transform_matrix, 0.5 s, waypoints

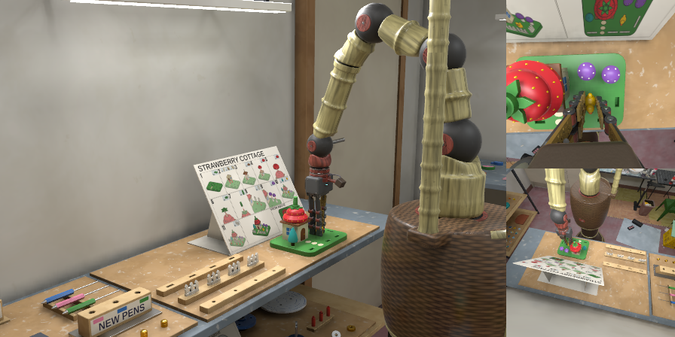R 488 30 50, 0 0 -100, 22 -98 0, 21. Base. Camera -771 1320 645, 76 -61 -21, -63 -78 -1
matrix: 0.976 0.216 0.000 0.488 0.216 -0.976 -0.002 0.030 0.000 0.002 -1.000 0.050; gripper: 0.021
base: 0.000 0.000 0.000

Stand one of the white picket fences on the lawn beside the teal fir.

matrix: 0.976 0.216 0.001 0.489 0.216 -0.976 0.006 0.031 0.002 -0.005 -1.000 0.050; gripper: 0.031
